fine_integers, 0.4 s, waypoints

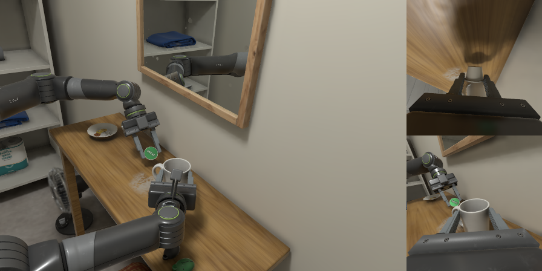R 603 333 87, -7 99 -14, 100 7 0, 67. L 500 483 53, 45 -42 -79, 82 55 17, 44. Camera 677 -289 581, -1 87 -50, 99 7 9
60307,33348,8727,-12555,-13445,-10908,6714,49977,48292,5251,12314,21618,-2054,4412

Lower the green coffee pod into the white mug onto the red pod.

60306,33366,8735,-12540,-13447,-10934,6658,49903,47221,4851,9819,20130,-3846,4152
